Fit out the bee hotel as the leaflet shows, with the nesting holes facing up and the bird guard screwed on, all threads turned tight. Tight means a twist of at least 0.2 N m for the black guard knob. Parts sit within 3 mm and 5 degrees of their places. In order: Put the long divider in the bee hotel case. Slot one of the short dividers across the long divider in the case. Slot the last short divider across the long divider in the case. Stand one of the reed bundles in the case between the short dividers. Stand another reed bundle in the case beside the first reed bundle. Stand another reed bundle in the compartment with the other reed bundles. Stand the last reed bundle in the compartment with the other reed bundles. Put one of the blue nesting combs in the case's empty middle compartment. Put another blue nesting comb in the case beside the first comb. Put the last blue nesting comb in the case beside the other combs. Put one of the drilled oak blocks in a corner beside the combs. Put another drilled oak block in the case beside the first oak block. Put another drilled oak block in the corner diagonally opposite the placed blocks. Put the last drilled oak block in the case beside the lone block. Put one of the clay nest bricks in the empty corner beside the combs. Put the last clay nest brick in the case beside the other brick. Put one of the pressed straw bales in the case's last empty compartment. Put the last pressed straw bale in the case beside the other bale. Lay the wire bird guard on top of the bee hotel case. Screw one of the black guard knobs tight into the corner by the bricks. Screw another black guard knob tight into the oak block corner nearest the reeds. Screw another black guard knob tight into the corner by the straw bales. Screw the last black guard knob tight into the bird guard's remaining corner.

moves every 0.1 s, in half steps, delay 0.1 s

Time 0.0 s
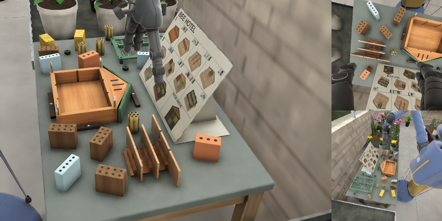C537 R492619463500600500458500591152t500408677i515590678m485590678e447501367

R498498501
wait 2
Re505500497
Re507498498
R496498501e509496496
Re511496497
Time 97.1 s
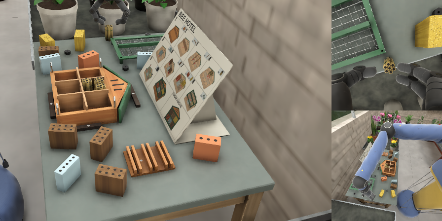C537 R446668633500600500400500506046t500465659i515533661m485533660e451533534

R490508502
R488510501
R490510500
R492512500
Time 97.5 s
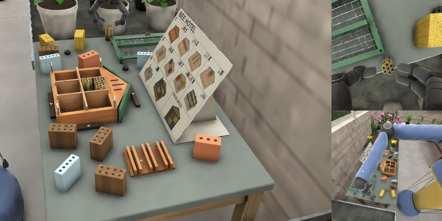C537 R445669633500600500400500506046t500465659i515533661m485533660e451534535

R496512501
R496508501
hold
hold
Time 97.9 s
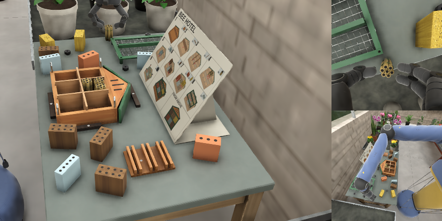C537 R445672633500600500400500506046t500465659i515533661m485533660e450536535

hold
R498496500t500503500i500494500m500495500
R498496502500502502500
Rt500503500m500495500
R498498500500500500500t500506500i500494500m500495500
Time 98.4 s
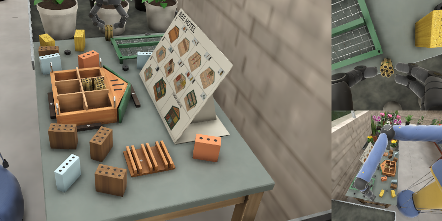C537 R445672633499600500400499507039t500467659i515529661m485530660e450536535

Ri500494500m500495500
Ri500494500m500495500
Rt500503500i500494500m500495500
Rt500503500i500494500m500495500
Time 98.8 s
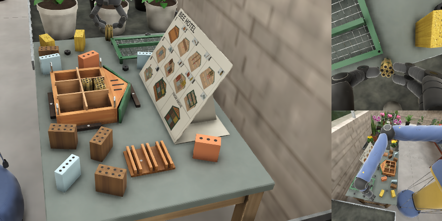C537 R445672633499600500400499507029t500472659i515523661m485524660e450536535

Rt500498499i500500499m500495500
Rt500500499i500498499m500499500
R498498500t500506497i500494497m500496498
Rt500512495i500490496m500493496
Rt500513494i500490495m500492495
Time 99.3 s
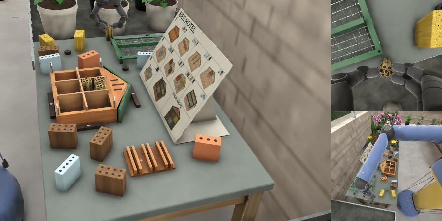C537 R445672633499600500400499507026t500473658i515521660m485521660e450536535

Rt500513495i500488495m500491495
R496488501
R498468498t500512495m500490495
R501448485i500488494
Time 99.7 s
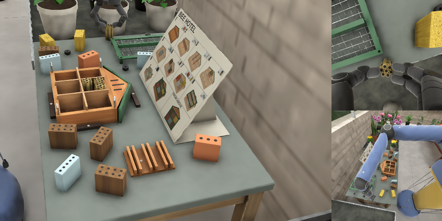C537 R445671633499600500400499507025t500473659i515521661m485521660e450536535

R506434462
R513436436t500513494e521454438
R517450417
R520468402t500515493i500486493m500488494
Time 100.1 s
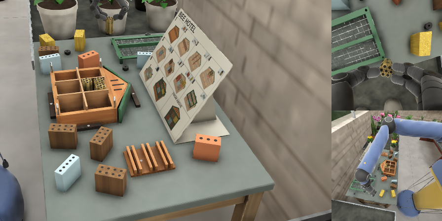C537 R447658623500600501400500507025t500473659i515521661m485521660e454527525

R521482399t500516492i500485492m500487494
R523488399t500517491i500484491m500486493
R521492399e511486408
R521492397t500514493i500486493m500489494
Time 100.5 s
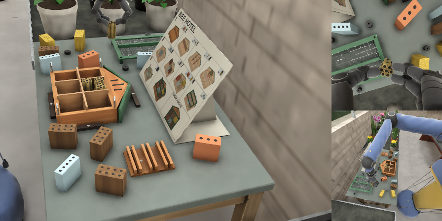C537 R453655601500600501400500507025t500473659i515521661m485521660e458523504

R521490397t500513494i500487493m500490495
R523492397498498500500t500512495i500488494
R522494395e496488405
R516492396t500512494
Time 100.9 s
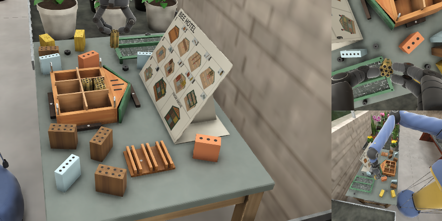C537 R458654578500600500400500506025t500473659i515520661m485521660e459520482

R512490395
R504492397
R496492395500498502500e478496396
R485492395e474490397
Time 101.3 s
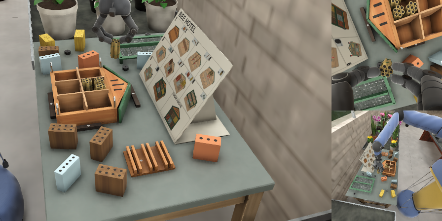C537 R461652555500600500400500506025t500473659i515520661m485521660e456518460

R480490396
R471488402t500513493i500487493
R462490402t500512494i500488494m500491496
R457490403
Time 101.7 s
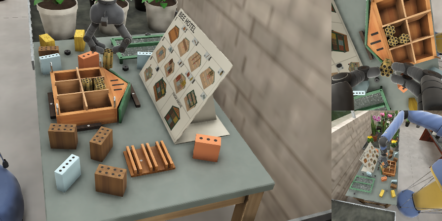C537 R457650533499600501400499505025t500473659i515520661m485521660e449516437

R455492405t500513493i500487493m500490495
R457492413e453498416
R461492425t500515492i500486492m500489494
R471500443t500513493i500487493m500490495
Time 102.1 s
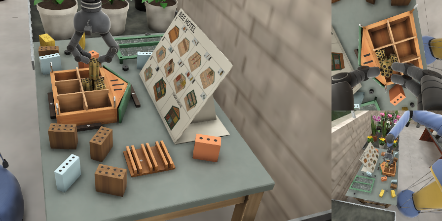C537 R448649512500600501400500505025t500473659i515520661m485521660e439516416

R483510467
R491512486t500513494
R495506497t500512494i500488494m500491496
hold
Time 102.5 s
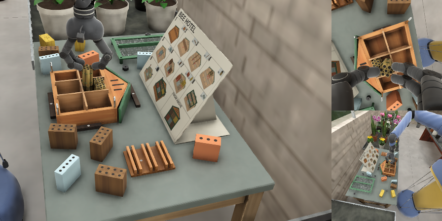C537 R445651506499600501400499505025t500473660i515520661m485521660e434518408

hold
hold
hold
R498498500498500498500
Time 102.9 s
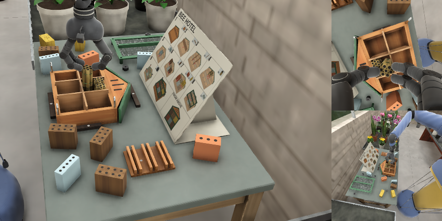C537 R445651505499600500400499505025t500473660i515520661m485521660e434518408

R498498500497500497500
R498498500497500495500
R496498501497500495500
R496498501497500497500
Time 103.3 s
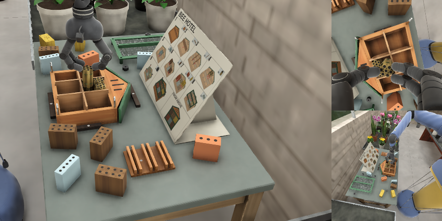C537 R445651505502600499400502505025t500473660i515520661m485521660e435518409

R498498500497500497500
R498498498497500497500
R498498500497500497500
R498498500497500495500
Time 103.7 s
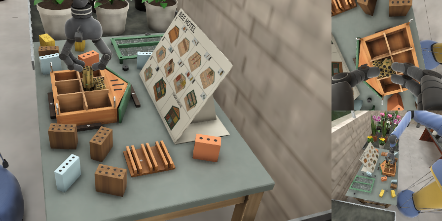C537 R445652505504600497400504505025t500473660i515520661m485521660e436518411

R496500501
R496504501
R497506503
R497504505
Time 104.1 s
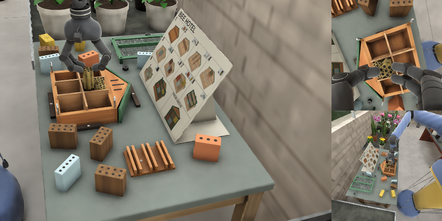C537 R445653505506600496400506505025t500473660i515520661m485521660e436518412

R497502505
R497504503
R496506501
R498508500
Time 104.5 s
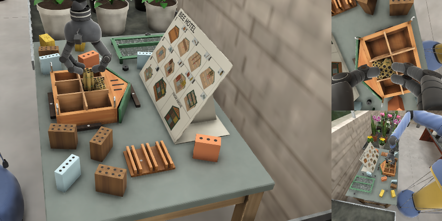C537 R445654506506600496400506505025t500473660i515520661m485521660e437519413

R498508500
R496508499
R496508499
R496508501
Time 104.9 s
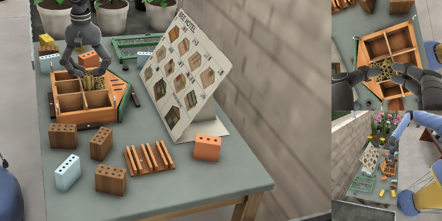C537 R445657505506600496400506505025t500473660i515520661m485521660e437520413

R496508501
R496508501
R498508500
R498508500
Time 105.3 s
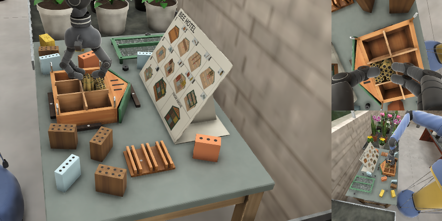C537 R445659505506600496400506505025t500473660i515520661m485521660e438521414

R496508501e500500502
R496508501
R496508501
R496508501
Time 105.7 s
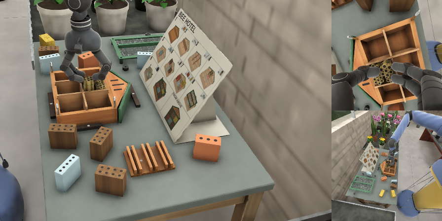C537 R445662505506600496400506505025t500473660i515520661m485521660e438521415

R498508500i500488493m500492497
R498510500
R496510501
R496508501
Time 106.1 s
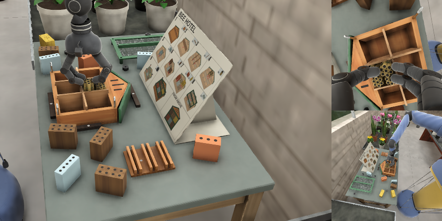C537 R445664505506600496400506505025t500473660i515520661m485521660e438523415

R498506500
R498508500
R496508501e497514495
R496506501e494518493
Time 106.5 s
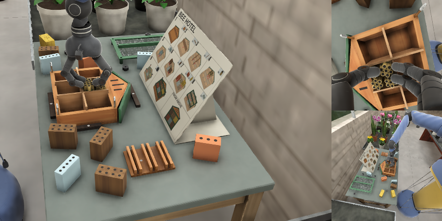C537 R445667505506600496400506505025t500473660i515520661m485521660e439524415

hold
R498500500
hold
hold
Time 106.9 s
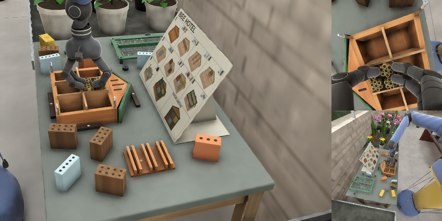C537 R445668505506600496400506505025t500473660i515520661m485521660e438526415

hold
Rt500507497i500493496m500495498
Rt500501500i500499500m500499500
Rt500499500i500501500m500501500
Rt500497500i500503500m500503500
Rt500495500i500505500m500505500
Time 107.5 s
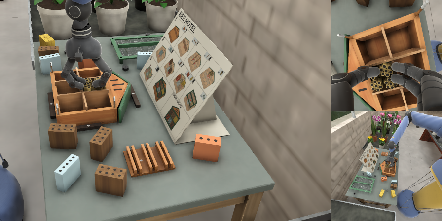C537 R445668505506600496400506505026t500473660i515520661m485521660e438526415

R498492498t500493500i500509500m500509500
R496478493t500495499i500510499m500512500
R496466480500502500500i500507499m500508500
R497464449500504500500t500500499m500503500
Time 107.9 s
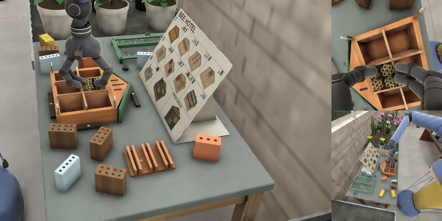C537 R445665504506600496400506505042t500466659i515530661m485531660e437526414

R499470420500506500500
R497480402500508502500
R496488398500510502500
R498492396500514502500
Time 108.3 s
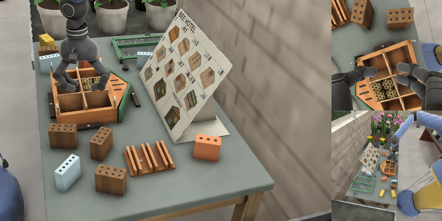C537 R445660486505600496401505510043t500466658i515532660m485532660e426524397

R500496398500516502500
R500496398502518502500
R498498396502518502500
R496498396502518502500
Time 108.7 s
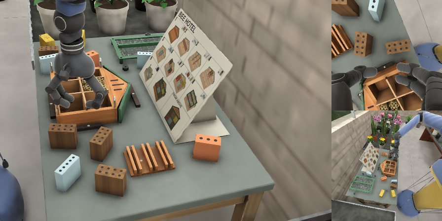C537 R446660463503600497403504522043t500466658i515532660m485532660e407525379

R498498398502518502500
R500498398500518502500
R498500398500516502500e417510457
R498502398502512502500e420516460
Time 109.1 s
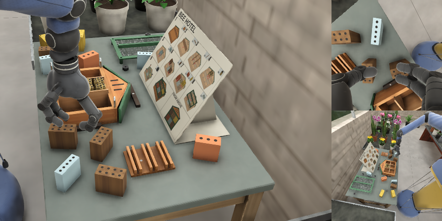C537 R446660441501600499406501535043t500466658i515532660m485532660e388526366

R499506402502510500500e427514467
R498514415500508500500e448510478
R498520435
R498524462
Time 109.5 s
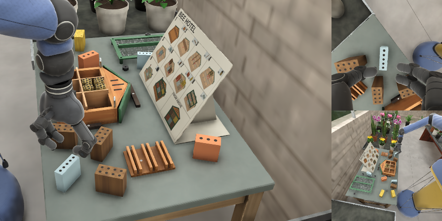C537 R447663421500600500409500541043t500466658i515532660m485532660e372529358

R497524484
R498514498
R498502500
hold
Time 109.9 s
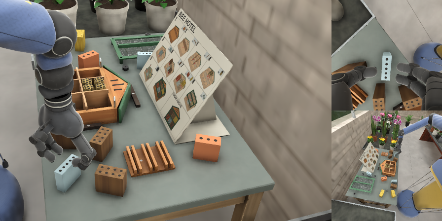C537 R447667417500600500409500541043t500466658i515532660m485532660e371529358

R496496501500502500500
hold
hold
hold
hold
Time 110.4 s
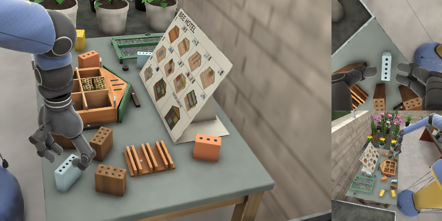C537 R447667417500600500409500542043t500466658i515532660m485532660e371529358

hold
R498496502
hold
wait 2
R500504500498500498500t500507500i500495500m500495500
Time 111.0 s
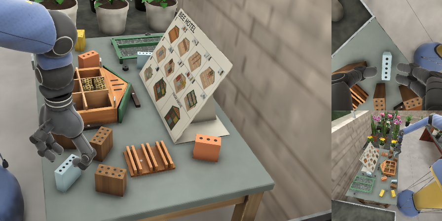C537 R447667417500600500409500542043t500466658i515532660m485532660e372529358

R500514500
R500520502498500500500i500495500m500495500
R498524502t500503500i500495500m500495500
R498522500i500495500m500495500
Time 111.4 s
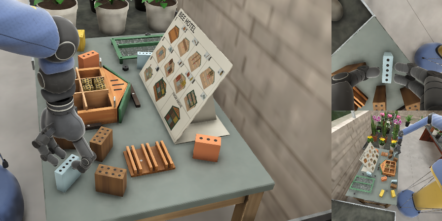C537 R448671417500600498409500542032t500473658i515527660m485527660e375528359

R496514499t500502500i500495500m500495500
Rt500502500i500495500m500495500
Rt500503500i500495500m500495500
R498496502t500503500i500495500m500495500
